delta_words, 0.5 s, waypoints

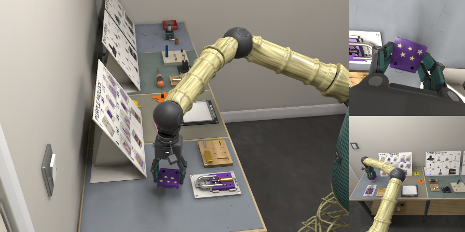R -23 858 929, 0 100 0, -99 0 12, 70. Base. Camera 930, 0 56 83, 100 1 0

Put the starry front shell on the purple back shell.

R right 83 away 14 cw 42 close 10 B500500500
